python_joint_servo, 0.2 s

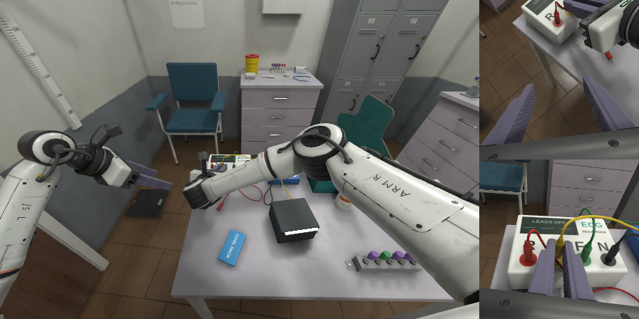R joints 84 2 -121 74 -151 82 122, 661 -90 89, 81 -37 -45, -42 -91 0, 11. L joints 44 24 -24 95 -124 92 -20, 576 120 163, 34 -48 -81, -82 -57 0, 70. Torso joints 380. Base. Camera 151 -22 559, 74 -20 -65, -26 -96 0
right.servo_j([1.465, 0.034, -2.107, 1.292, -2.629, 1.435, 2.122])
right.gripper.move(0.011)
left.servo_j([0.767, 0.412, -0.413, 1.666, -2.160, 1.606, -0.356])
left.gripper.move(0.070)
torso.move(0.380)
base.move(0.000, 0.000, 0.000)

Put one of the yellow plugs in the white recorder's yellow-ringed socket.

right.servo_j([1.459, 0.037, -2.105, 1.283, -2.619, 1.420, 2.114])
right.gripper.move(0.000)
left.servo_j([0.768, 0.411, -0.414, 1.663, -2.160, 1.606, -0.357])
